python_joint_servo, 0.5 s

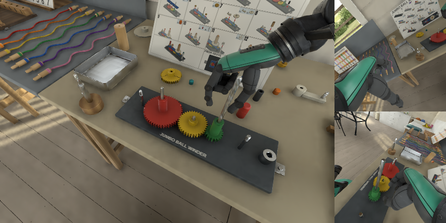R joints 73 59 -45 115 109 -78 -11, 445 -119 89, -31 16 -94, 38 92 3, 18, tips 15 24 124, 15 71 125, 6 43 73, -10 40 66, -22 40 58. L joints 121 90 -56 93 111 -102 -10, 423 448 305, -4 -9 -100, -90 44 0, 96, tips 15 12 123, 21 -106 124, 4 -106 125, -13 -107 122, -28 -104 102. Torso joints 115. Base. Head 0 34. Camera 219 0 355, 61 0 -79, 0 -100 0
right.servo_j([1.283, 1.032, -0.784, 2.014, 1.904, -1.355, -0.200])
right.gripper.move(0.018)
right.move_thumb(0.015, 0.024, 0.124)
right.move_index(0.015, 0.071, 0.125)
right.move_middle(0.006, 0.043, 0.073)
right.move_ring(-0.010, 0.040, 0.066)
right.move_little(-0.022, 0.040, 0.058)
left.servo_j([2.105, 1.568, -0.970, 1.625, 1.931, -1.785, -0.179])
left.gripper.move(0.096)
left.move_thumb(0.015, 0.012, 0.123)
left.move_index(0.021, -0.106, 0.124)
left.move_middle(0.004, -0.106, 0.125)
left.move_ring(-0.013, -0.107, 0.122)
left.move_little(-0.028, -0.104, 0.102)
torso.move(0.115)
base.move(0.000, 0.000, 0.000)
head.move(0.001, 0.601)

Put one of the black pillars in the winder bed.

right.servo_j([1.220, 1.251, -0.702, 2.036, 1.875, -1.210, -0.018])
right.move_thumb(0.016, 0.024, 0.124)
right.move_index(0.015, 0.070, 0.125)
right.move_middle(0.006, 0.043, 0.074)
right.move_little(-0.021, 0.040, 0.059)
